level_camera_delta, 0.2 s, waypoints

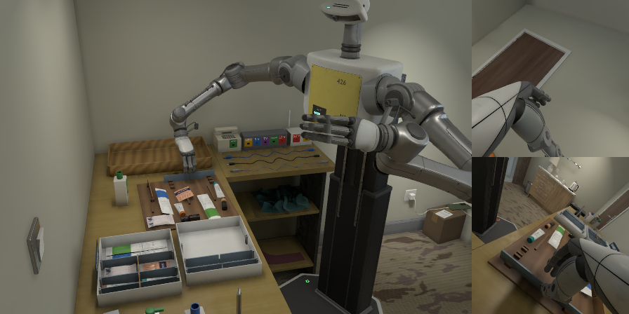R -202 863 1761, 1 100 0, 37 -1 -93, 22, tips 15 32 134, 25 70 136, 6 70 135, -12 71 131. L 172 320 888, -94 2 33, 32 35 88, 104, tips 9 10 133, 25 -112 135, 7 -113 135, -11 -113 131. Base. Camera 930, 0 41 91, 100 -1 0

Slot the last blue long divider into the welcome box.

R499503501501499501496t500504500i500496500m500497500r500497500 L500500500 B500500500
